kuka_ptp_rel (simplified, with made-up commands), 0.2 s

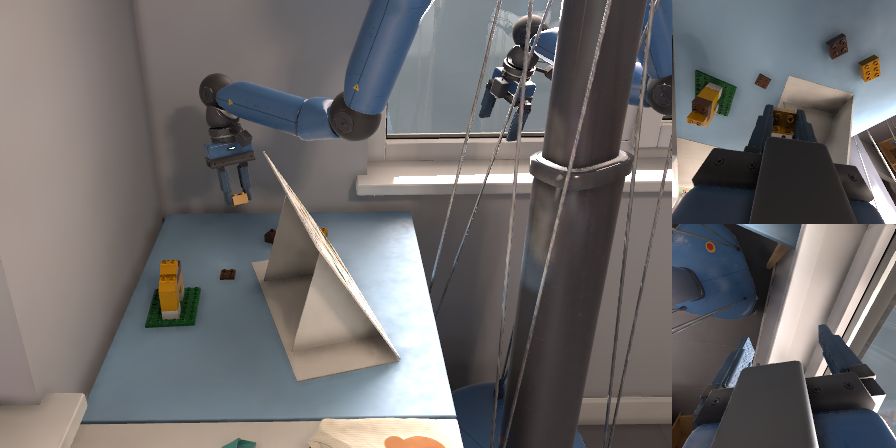R joints -13 -36 143 0 -93 -73, 261 -173 993, 24 6 -97, 97 -7 23, 94. L joints 29 13 83 -6 -108 -38, 412 423 903, -24 -1 -97, -14 -99 5, 31. Torso joints 804. Base. Camera -887 974 1570, 75 -46 -47, -53 -85 -1

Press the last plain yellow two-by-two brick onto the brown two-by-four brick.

L: PTP_REL {A1 7.19, A2 1.04, A3 -1.06, A4 3.30, A5 2.33, A6 -10.28}
L: GRIP(0.0)
